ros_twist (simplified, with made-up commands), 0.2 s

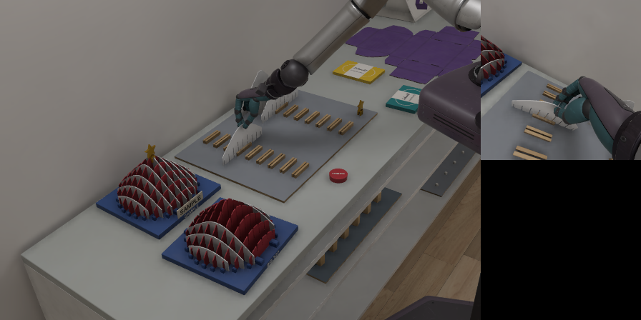R 645 333 98, 8 26 -96, 93 33 17, 0, tips 15 38 124, 24 52 125, 6 52 126, -10 41 62, -21 39 56. Base. Camera -657 1034 997, 73 -38 -57, -51 -86 -7

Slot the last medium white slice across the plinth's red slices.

twist: {linear: {x: 0.000, y: 0.000, z: 0.044}, angular: {x: 0.00, y: 0.00, z: 0.00}}
gripper: {position: 0.000}
thumb: {thumb_x: 0.000, thumb_y: 0.000, thumb_z: 0.000}
index: {index_x: 0.000, index_y: 0.000, index_z: 0.000}
middle: {middle_x: 0.000, middle_y: 0.000, middle_z: 0.000}
ring: {ring_x: 0.000, ring_y: 0.000, ring_z: 0.000}
little: {little_x: 0.000, little_y: 0.000, little_z: 0.000}
cmd_vel: {linear: {x: 0.000, y: 0.000}, angular: {z: 0.00}}
